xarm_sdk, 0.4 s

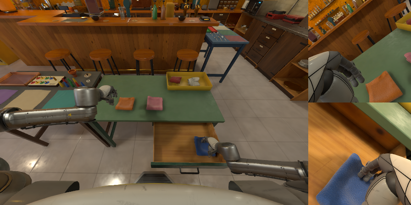R 359 -387 709, -16 0 -99, 99 -1 -16, 90, tips 10 -2 134, 25 104 136, 7 104 135, -12 104 131. L 560 253 1033, 18 -1 -98, -98 1 -18, 42, tips 14 -22 134, 25 -79 135, 7 -80 135, -11 -80 131. Base. Head 0 50. Camera 131 -1 1515, 64 0 -77, 0 -100 0
right.set_servo_cartesian([359.2, -386.6, 708.6, -171.1, 0.1, 89.4])
right.set_gripper_position(734)
right.move_thumb(10.0, -2.0, 134.2)
right.move_index(25.0, 103.7, 135.7)
right.move_middle(6.9, 103.7, 135.2)
right.move_ring(-11.8, 104.2, 131.5)
left.set_servo_cartesian([559.7, 252.7, 1033.0, -169.5, -0.4, -90.6])
left.set_gripper_position(344)
left.move_thumb(13.8, -21.6, 134.2)
left.move_index(24.7, -79.4, 135.4)
left.move_middle(6.8, -80.1, 135.1)
left.move_ring(-11.4, -80.3, 131.3)
base.move(0.0, 0.0, 0.0)
head.move(-0.1, 49.9)

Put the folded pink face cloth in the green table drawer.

right.set_servo_cartesian([359.7, -386.0, 729.3, -171.1, 0.1, 89.4])
right.move_thumb(9.8, -1.9, 134.2)
right.move_index(24.9, 103.9, 135.7)
right.move_middle(6.8, 104.0, 135.2)
right.move_ring(-11.7, 104.4, 131.4)
left.move_thumb(13.5, -21.8, 134.0)
left.move_index(24.7, -80.0, 135.4)
left.move_middle(6.8, -79.4, 135.1)
